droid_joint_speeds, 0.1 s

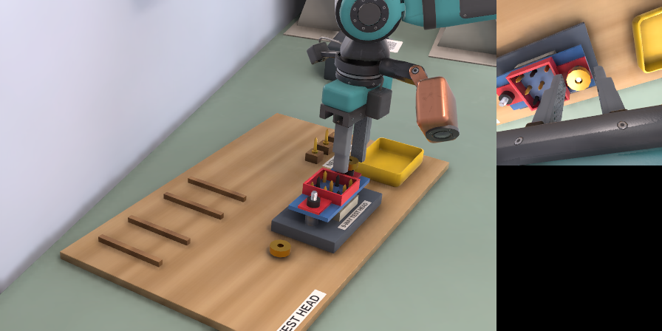R joints -27 -1 103 0 78 -146, 578 264 86, 0 0 -100, -12 -99 0, 36. Camera 200 1178 575, 46 -76 -46, -84 -53 5

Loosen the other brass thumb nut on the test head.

[0.01, 0.00, 0.00, 0.00, 0.01, 2.06, 0.67]
